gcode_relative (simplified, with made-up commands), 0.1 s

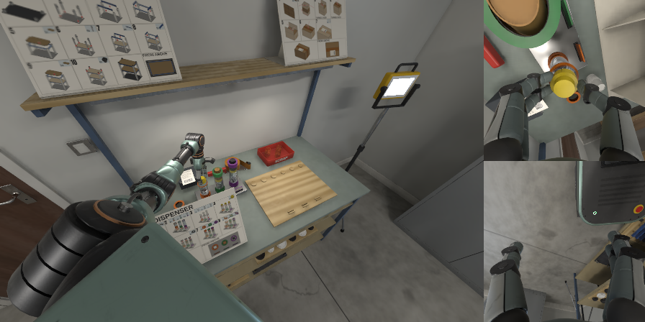R 74 -277 641, 14 -4 -99, 5 100 -4, 126, tips 0 -75 146, 12 74 147, -12 74 147. L 466 561 1019, -14 -9 -99, -81 -57 16, 35, tips 0 27 145, 12 -24 146, -12 -25 147. Base. Head 35 43. Camera 119 49 1699, 60 42 -69, 57 -82 0

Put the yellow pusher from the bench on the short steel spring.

T2 G91 G1 X-0.6 Y-0.2 Z-0.3 A1.0 B-1.3 C0.0 S20.3
